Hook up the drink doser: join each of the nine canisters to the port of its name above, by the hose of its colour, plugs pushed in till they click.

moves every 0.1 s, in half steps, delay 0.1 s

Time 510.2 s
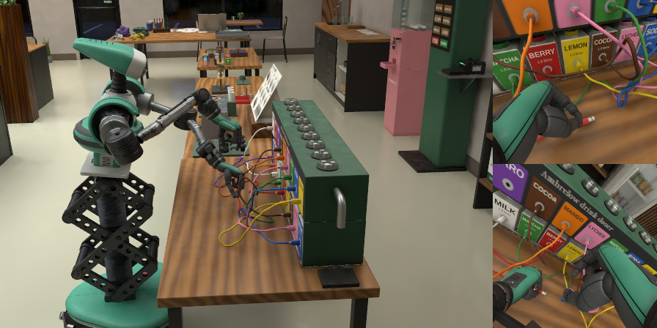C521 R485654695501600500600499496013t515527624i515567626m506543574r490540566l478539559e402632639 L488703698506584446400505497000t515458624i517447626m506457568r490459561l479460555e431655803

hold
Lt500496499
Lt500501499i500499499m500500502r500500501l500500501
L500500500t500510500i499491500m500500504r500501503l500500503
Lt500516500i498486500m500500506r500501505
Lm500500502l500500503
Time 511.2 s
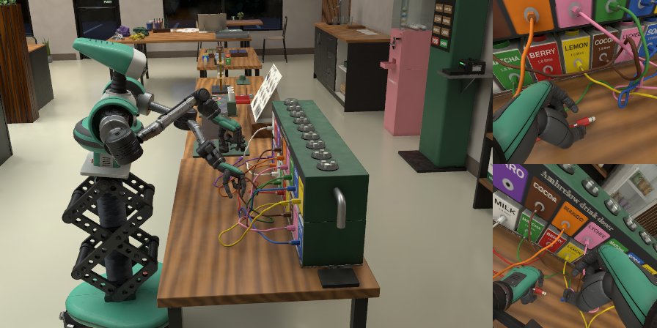C521 R485654695501600500600499496013t515527624i515567626m506543574r490540566l478539559e402632639 L489703698507584446400505496015t515474624i515432626m507457574r490460566l478460559e431655803

hold
L503504500t500499500
L512526495500502500500e490520487
L523548488500504500500e479538472
L519558490
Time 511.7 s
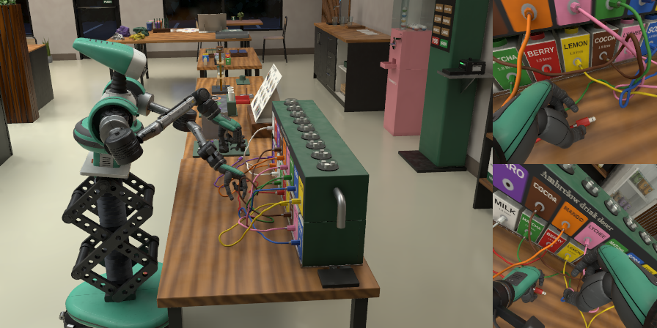C521 R485654695501600500600499496013t515527624i515567626m506543574r490540566l478539559e402632639 L491708697506584446400505498014t515473624i515432626m507457574r490460566l479461559e429658800

L509550495
L503538500
L500526500
hold
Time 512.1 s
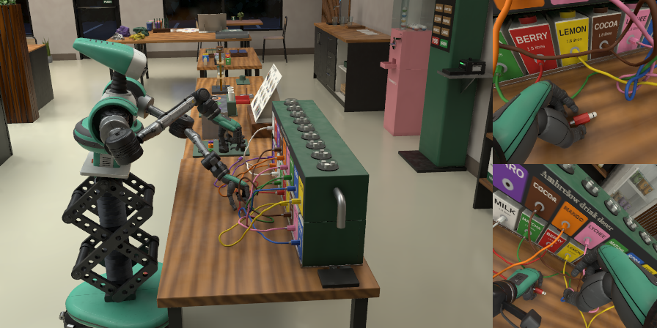C521 R485654695501600500600499496013t515527624i515567626m506543574r490540566l478539559e402632639 L492716697505584446400505498013t515473624i515432626m507457574r490460566l479461559e427662797

L500506500
L500506500500500500500t499500500i500502500
Lt499497500i500504500
Li500504500
Li500505500
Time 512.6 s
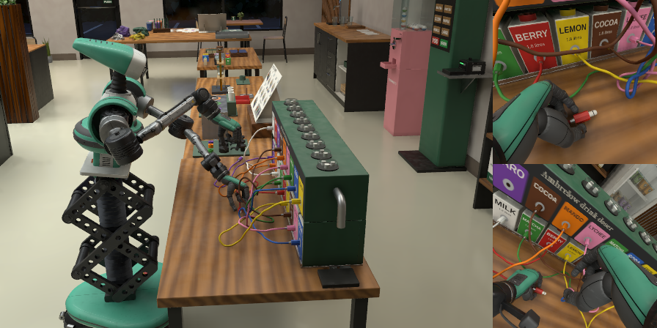C521 R485654695501600500600499496013t515527624i515567626m506543574r490540566l478539559e402632639 L492716697505584446400505498011t516471624i515434626m507457574r490460566l479461559e427663797

Lt498497500i500505500
Li500505500
Li501505500
Lt498497500i500502500
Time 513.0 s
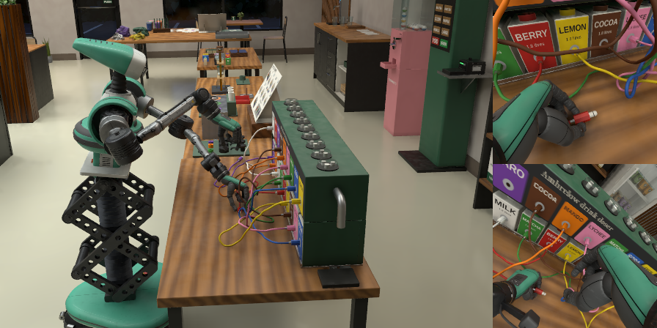C521 R485654695501600500600499496013t515527624i515567626m506543574r490540566l478539559e402632639 L492716697505584445400505498006t517469624i515440626m507457574r490460566l479461559e427663797

Lt499495499i501507498
Lt500483495i503518493m500500498r500499498l500500498
Lt502473489i506528487m500500497r500500497
Lt502471487i506529485m500500497l501500497
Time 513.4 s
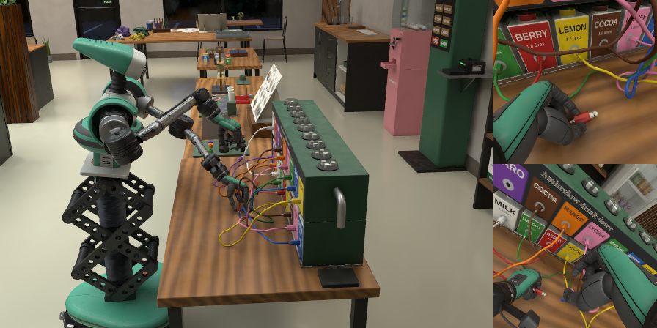C521 R485654695501600500600499496013t515527624i515567626m506543574r490540566l478539559e402632639 L492717697505584445400505498004t517468624i516442625m507457572r490460564l479461558e427663797

L503504500t502470487i506529486m500500497r500500497
Lt501471488m500500497r500500497l501499498
Lm500500497l500500498
Li506529485m500500497r500500497l500500498
